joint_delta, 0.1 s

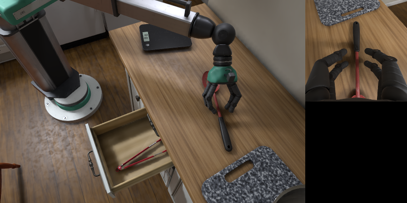R joints -12 227 259 -38 -69 156, 1109 73 941, 46 -49 -74, -73 -68 0, 42, tips 19 -29 147, 18 29 147, -18 29 147, -18 -29 147. Torso joints 792. Camera 1153 -373 1601, -32 41 -85, 79 62 0

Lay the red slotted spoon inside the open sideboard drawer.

R503501501512498494499t500501500i500500500m500500500r500500500
